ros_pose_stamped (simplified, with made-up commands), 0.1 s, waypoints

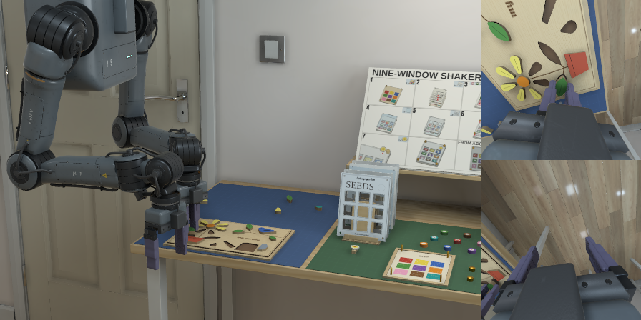R 300 -280 64, 0 0 -100, -34 -94 0, 94. L 264 2 33, 0 0 -100, -61 -79 0, 22. Base. Camera 835 -1777 720, -23 94 -26, 97 23 0
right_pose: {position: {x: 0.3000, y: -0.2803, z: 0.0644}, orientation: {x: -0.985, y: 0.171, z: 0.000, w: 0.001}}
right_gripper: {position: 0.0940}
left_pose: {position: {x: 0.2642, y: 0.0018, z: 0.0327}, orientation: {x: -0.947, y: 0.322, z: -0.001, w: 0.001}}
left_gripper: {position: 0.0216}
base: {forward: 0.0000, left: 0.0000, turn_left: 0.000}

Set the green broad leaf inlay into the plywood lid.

right_pose: {position: {x: 0.3006, y: -0.2802, z: 0.0649}, orientation: {x: -0.985, y: 0.171, z: 0.000, w: 0.001}}
left_pose: {position: {x: 0.2652, y: 0.0010, z: 0.0262}, orientation: {x: -0.947, y: 0.321, z: -0.001, w: 0.001}}
left_gripper: {position: 0.0000}
